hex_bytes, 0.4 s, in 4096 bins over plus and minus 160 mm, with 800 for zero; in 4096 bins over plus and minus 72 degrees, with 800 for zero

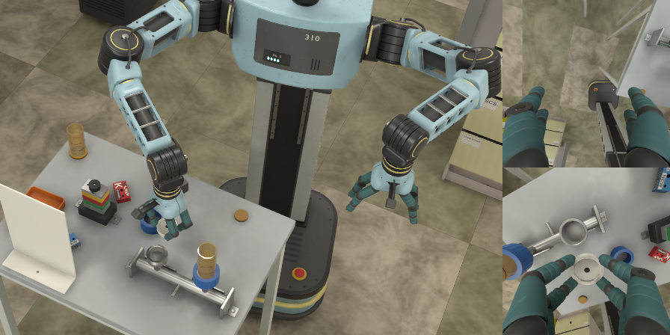R -82 1570 1074, 0 100 0, -67 0 74, 31, tips 19 -22 130, 19 25 131, -19 22 131, -19 -20 130. L 370 1395 1024, 0 100 0, -98 0 19, 112, tips 19 66 131, 19 -66 131, -19 -66 131, -19 66 131. Base. Camera 1720, 5 78 62, 100 -7 0

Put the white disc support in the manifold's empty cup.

99F76D84E8017FE6CCDB88008008008008008008008008008008008008047FF802800800800000800800800800800800800800800800800800800800800
